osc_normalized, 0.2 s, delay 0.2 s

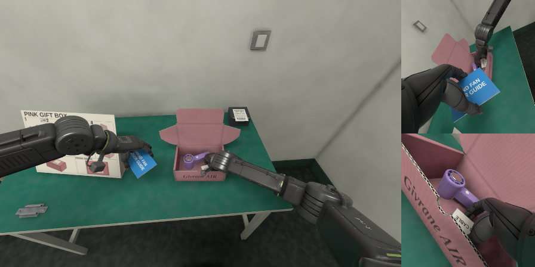R 546 -40 30, 0 0 -100, 95 31 0, 46, tips 12 9 104, 20 68 105, 5 69 105, -8 34 50, -18 33 46. L 432 203 251, 0 0 -100, -65 76 0, 59, tips 13 -2 105, 20 -80 106, 5 -69 106, -8 -36 47, -18 -35 43. Base. Camera 135 2 681, 70 0 -71, 0 -100 0

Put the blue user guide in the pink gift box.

[-0.001, 0.000, 0.147, 0.000, 0.000, 0.000, -0.15, 0.000, 0.000, 0.000, 0.000, 0.000, 0.000, 0.000, 0.000, 0.000, 0.000, 0.004, 0.008, 0.000, -0.003, 0.008, 0.000, 0.000, 0.000, 0.000, 0.000, 0.000, -0.10, 0.000, 0.000, 0.000, 0.000, 0.000, 0.000, 0.000, 0.000, 0.000, 0.000, 0.000, 0.000, 0.000, 0.000, 0.000, 0.000, 0.000, 0.000]
